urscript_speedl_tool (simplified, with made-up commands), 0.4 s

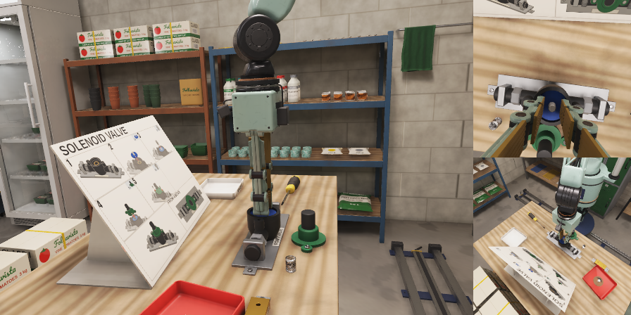R 42 273 717, 0 100 0, 27 0 96, 30. Camera 362, -1 23 97, 100 6 0

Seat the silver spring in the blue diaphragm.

speedl(in_tool([-0.012, -0.019, -0.088, 0.00, 0.00, 0.00]), a=5)
rq_move(202)
